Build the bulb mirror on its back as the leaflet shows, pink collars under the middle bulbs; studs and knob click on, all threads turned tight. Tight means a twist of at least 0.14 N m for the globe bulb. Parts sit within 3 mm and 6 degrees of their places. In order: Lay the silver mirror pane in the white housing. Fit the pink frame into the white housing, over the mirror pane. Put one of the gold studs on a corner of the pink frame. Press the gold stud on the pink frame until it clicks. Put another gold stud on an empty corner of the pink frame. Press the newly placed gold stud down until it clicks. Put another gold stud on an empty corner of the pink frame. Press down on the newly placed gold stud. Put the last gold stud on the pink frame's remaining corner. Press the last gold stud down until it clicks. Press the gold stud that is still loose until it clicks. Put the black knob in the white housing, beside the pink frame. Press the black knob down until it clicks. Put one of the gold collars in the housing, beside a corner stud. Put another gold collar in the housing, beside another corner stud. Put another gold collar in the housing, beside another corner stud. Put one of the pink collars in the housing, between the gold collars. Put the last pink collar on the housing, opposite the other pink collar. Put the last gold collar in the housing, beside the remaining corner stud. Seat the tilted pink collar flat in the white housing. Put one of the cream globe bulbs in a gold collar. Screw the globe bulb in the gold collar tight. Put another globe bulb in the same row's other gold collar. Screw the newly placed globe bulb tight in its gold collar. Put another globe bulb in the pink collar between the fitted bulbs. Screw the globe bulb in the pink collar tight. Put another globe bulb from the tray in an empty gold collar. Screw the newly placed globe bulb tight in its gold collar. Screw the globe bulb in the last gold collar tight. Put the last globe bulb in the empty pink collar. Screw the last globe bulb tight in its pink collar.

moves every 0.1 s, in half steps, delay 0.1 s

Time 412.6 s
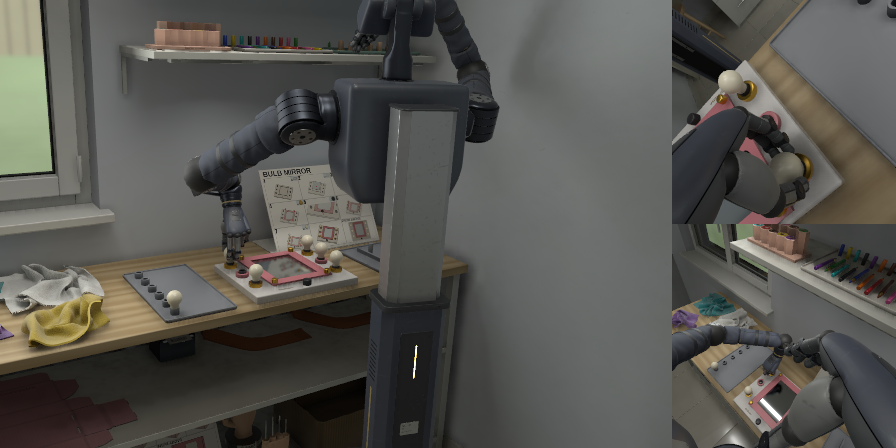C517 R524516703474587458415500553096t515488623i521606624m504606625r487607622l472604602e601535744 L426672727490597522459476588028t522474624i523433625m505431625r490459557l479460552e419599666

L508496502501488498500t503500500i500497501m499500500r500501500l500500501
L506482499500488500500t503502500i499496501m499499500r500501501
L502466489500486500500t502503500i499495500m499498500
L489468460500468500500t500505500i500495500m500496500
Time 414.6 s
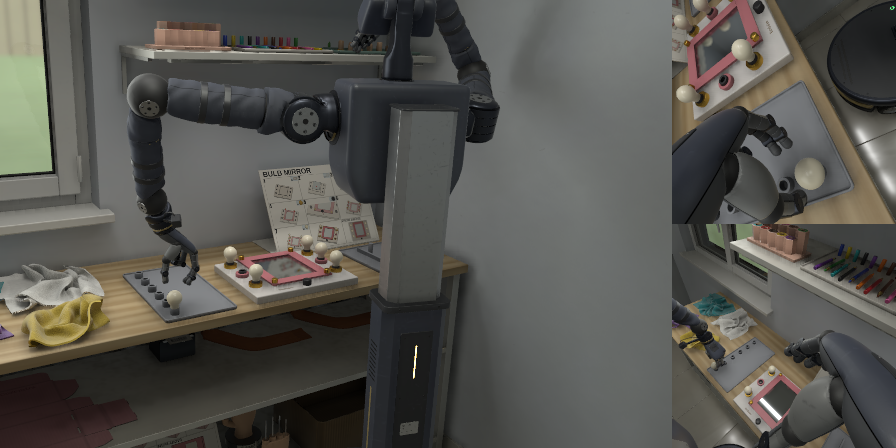C517 R525516703474587458415500553096t515488623i521606624m504606625r487607622l472604602e601535744 L403667653482597484428476434048t516485624i524422625m506422625r490460566l478461559e401545610

L499506497
hold
hold
hold
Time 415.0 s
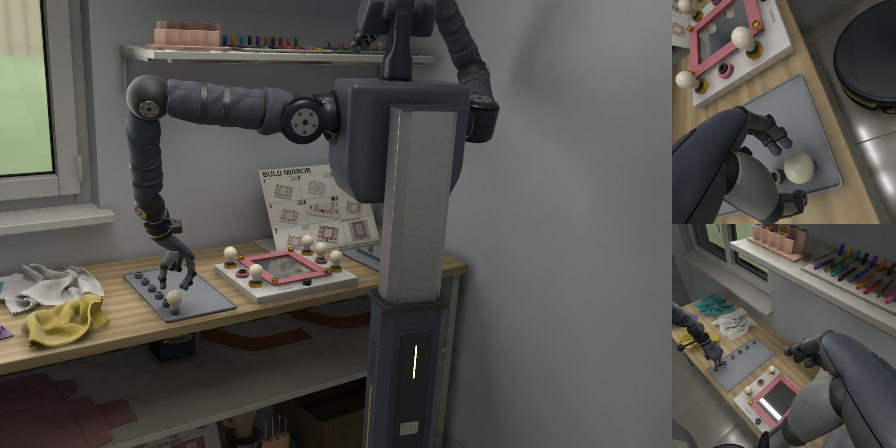C517 R525516703474587458415500553096t515488623i521606624m504606625r487607622l472604602e601535744 L402669651483597483432476431048t516485624i524422625m506422625r490460566l478461559e401546609

hold
L500512500
L501524503
L501530503
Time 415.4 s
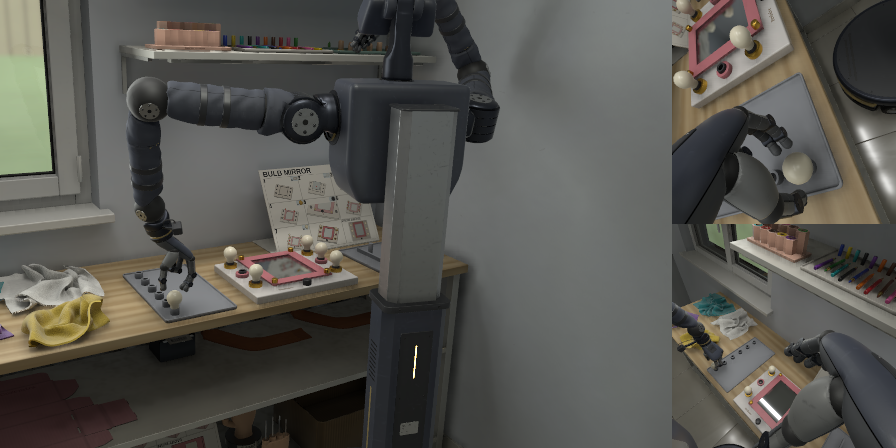C517 R525516703474587458415500553096t515488623i521606624m504606625r487607622l472604602e601535744 L403671650483597483432476431048t516485624i524422625m506422625r490460566l478461559e401547609

L501528503t499496500i500504500m500504500
L501522503t499495500i500505500m500505500
L502514501i500505500m500505500
Lt500496500i500505500m500505500
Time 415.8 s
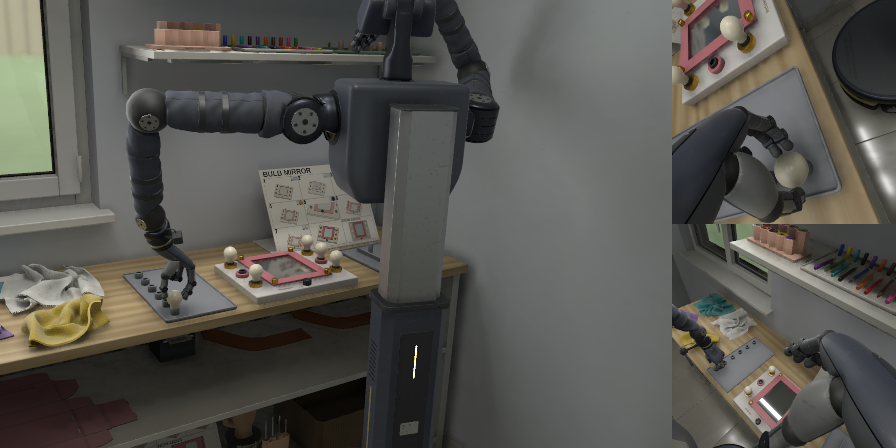C517 R525516703474587458415500553096t515488623i521606624m504606625r487607622l472604602e601535744 L403676651483597483432476431040t515481624i524426625m506426625r490460566l478461559e401553610

Lt500496500i500505500m500505500
hold
L500496500t500501500i500501500m500501500
L500480500t501488498i499506499m500506498r500500499l501500499
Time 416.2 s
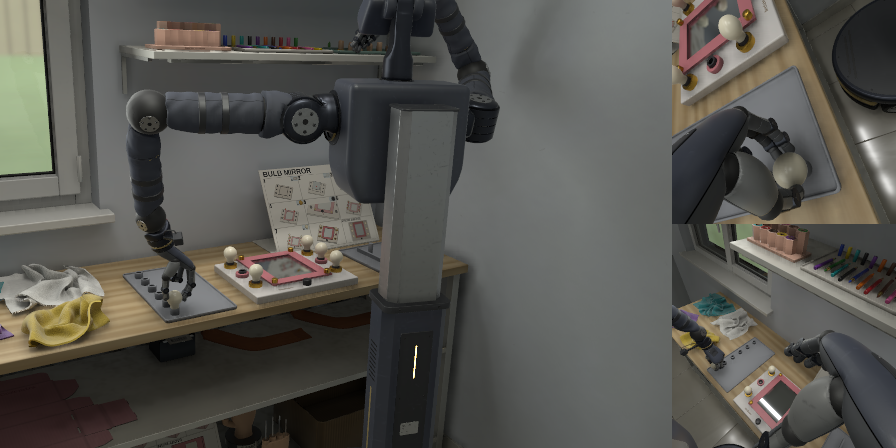C517 R525516703474587458415500553096t515488623i521606624m504606625r487607622l472604602e601535744 L403677651483597483432476431033t515479624i524431626m506430626r490460566l478461559e401554610

L502462504500498500500t502475493i498512497m500511496r500500497l501500497
L515452526500486500500t503469490i498515496m500514494
L529452548500476500500t502474492i499513496m500512495r500500497l501500497
L535470554500474500500t502477494m500512496r500500497l501499498
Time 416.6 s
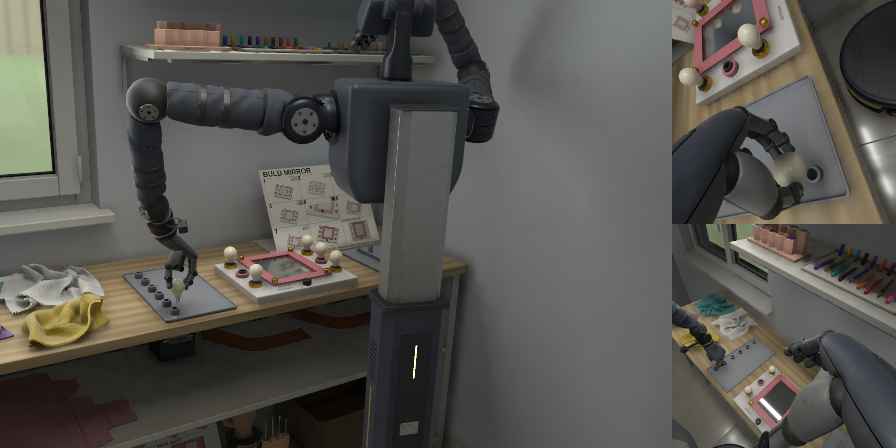C517 R525516703474587458415500553096t515488623i521606624m504606625r487607622l472604602e601535744 L405668655484597482437476426029t515476624i524432625m506431625r490460563l479461557e401548610

L531490552500474500500t502481495i499511497m500510497l500499498
L530500551498472499500t501484496i499508498m499508498r500500497l500500498
L530502551501472498500t501488498i499505499m499506499l500500498e494518517
L532500550501474498500t501491498i499504499m500505499r500499497l500499498e496528502
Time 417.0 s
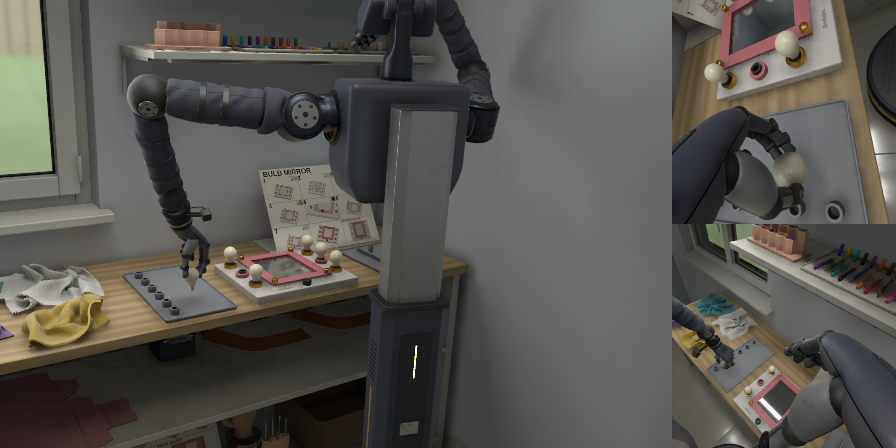C517 R525516703474587458415500553096t515488623i521606624m504606625r487607622l472604602e601535744 L411666665487597479451475417030t515477624i524432625m506432625r490460560l479460554e400546614

L531498549500476500500t501493499i499503500m500503499e498538487
L530498547500476500500t501495499i499502500m500502499
L536500560502468501500r499499501l500500501
L544500577502460501500t500496499
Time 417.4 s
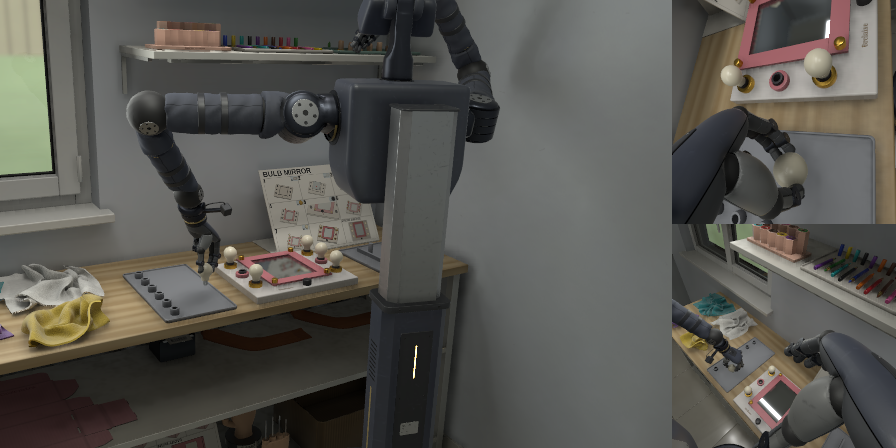C517 R525516703474587458415500553096t515488623i521606624m504606625r487607622l472604602e601535744 L419666677493597477469476408031t515478624i524431626m506431625r490459558l479459552e400555613

L549500589502456501500t500494499i500503499m500503499r500499502l500500502
L551500590500454500500t500491499i500505499m500504499r500499500l501500500
L552500588500454500500t500487498i499506499m500506499r500499499l500500499
L551500585500456500500t501486497m500506498r500499498l500499498
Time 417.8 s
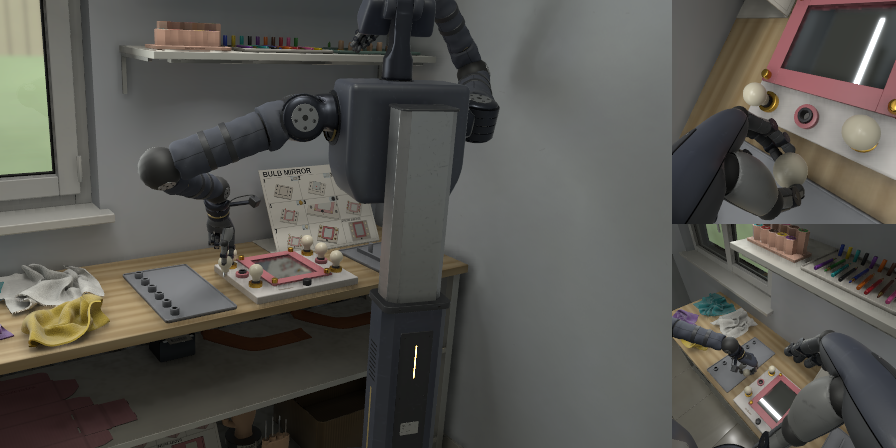C517 R525516703474587458415500553096t515488623i521606624m504606625r487607622l472604602e601535744 L430666696501597476502476403031t515478624i524432626m506431625r490458559l479459553e406584610

L543500571499464502500t501489497r500499498
L532498550499474502500t500492499i500504499m500504499r500499498l500499499
L519500526502486501500t500494499i500503499m500503499r500500499
Lt500495499r500501501l501501501
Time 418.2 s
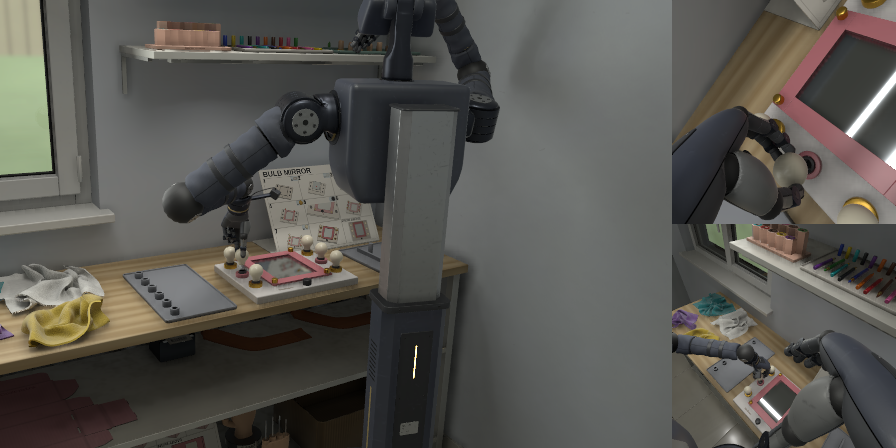C517 R525516703474587458415500553096t515488623i521606624m504606625r487607622l472604602e601535744 L439666710506597477525476406031t515478624i524432626m506431626r490457557l478458552e416606621

Lt500496499i500502499m500502499r500501502
Lt500495499r500501502l501501502
Lt501492498i499503499m500503499
Lt501487497i499505499m500505498
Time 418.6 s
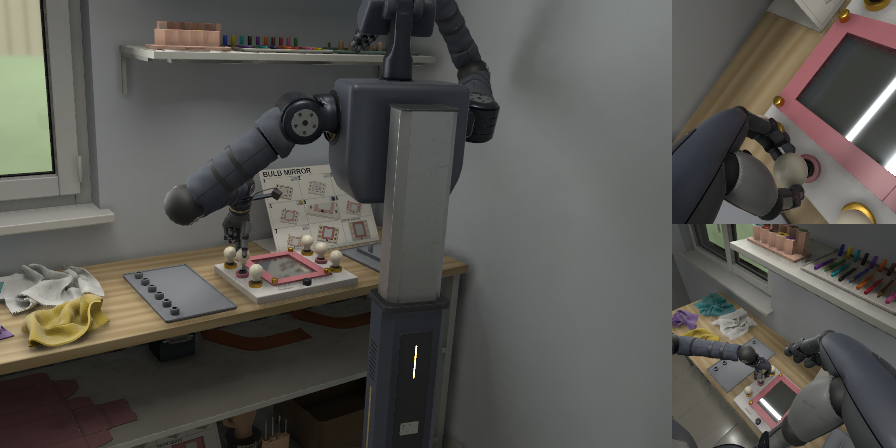C517 R525516703474587458415500553096t515488623i521606624m504606625r487607622l472604602e601535744 L439666710506597477526477406032t515478624i524432625m506431625r490458559l479459553e416608622

Lt501482496i499508499m500508498r500499499l500500499
L501500498t502480495i499510498m500510497r500499498l500499498
L501504498m500509497
L500508500t501484496i498508497m500508497r499499498
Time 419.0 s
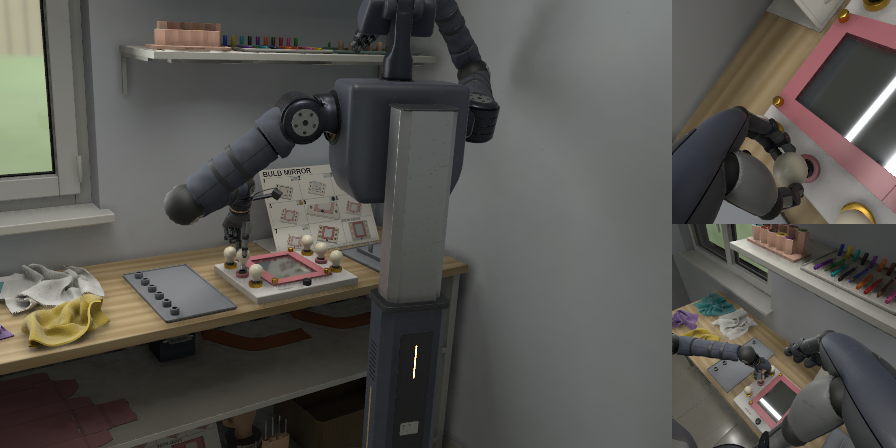C517 R525516703474587458415500553096t515488623i521606624m504606625r487607622l472604602e601535744 L439666710506597477526477406030t515477624i524432626m506432625r490457558l478459552e416608622

L497510501t501487497i499507498m500507498l500500499
L498512503t501489498i499505499m500505499
L499512502i499506499
L499508502
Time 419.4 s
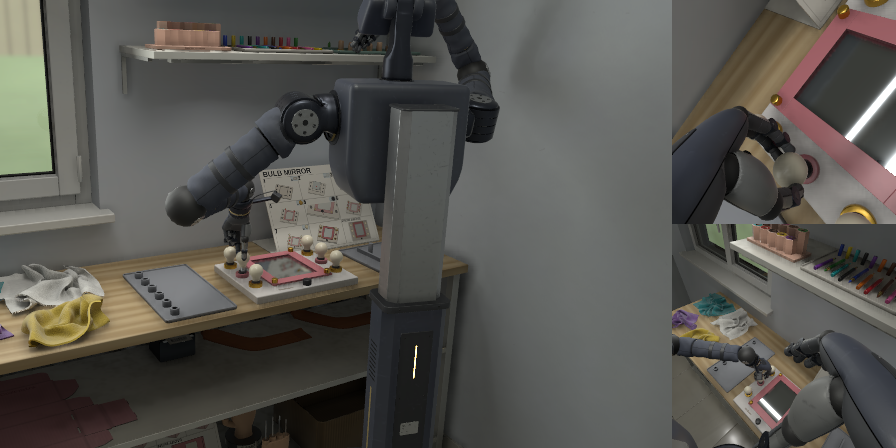C517 R525516703474587458415500553096t515488623i521606624m504606625r487607622l472604602e601535744 L439669710506597477526476406030t515477624i524432625m506431626r490457556l478458551e417608622

L499502502500500500500t501489498i499505499
Lt501491499
Lt501492499i499504499m500504498
L502500501500514500500t501494499i500503499l500500501
L503500499500556500500t501494499m500503499r500501501l501500501
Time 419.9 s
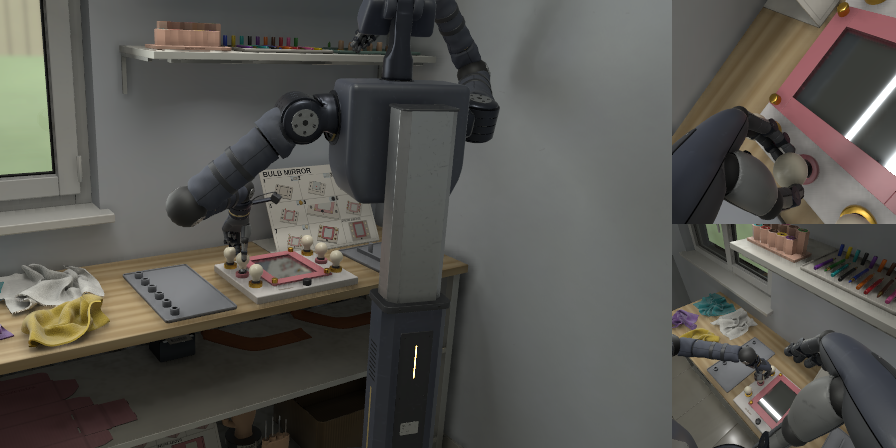C517 R525516703474587458415500553096t515488623i521606624m504606625r487607622l472604602e601535744 L439669710506597477526476406031t515478624i524432626m507431626r490457556l478458551e417609622

L507500497500594500500r500501502l501501502
L507500497500606500500t500491498i499505499m500505498
L505500496501606498500t500489498i499507499m499507498r500500499l501500500
L505500496501606498500t501488498l500499499
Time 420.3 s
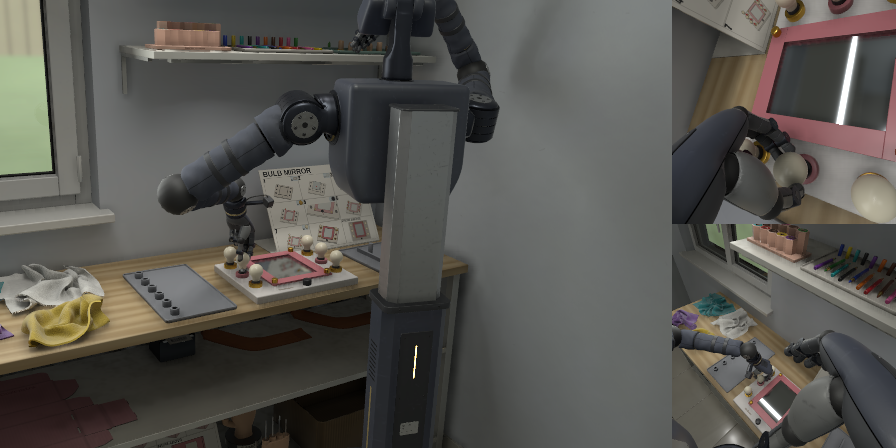C517 R525516703474587458415500553096t515488623i521606624m504606625r487607622l472604602e601535744 L439669710492597477469475408031t515477624i524431625m506431626r490458558l479459553e411601625

L503500495501606498500r500499498
L503500495500610500500t500489498m500506498l500499499
L501500494500612500500t500492498i499505498m501505498
L500500496501612498500t500494499i499504499m501504499
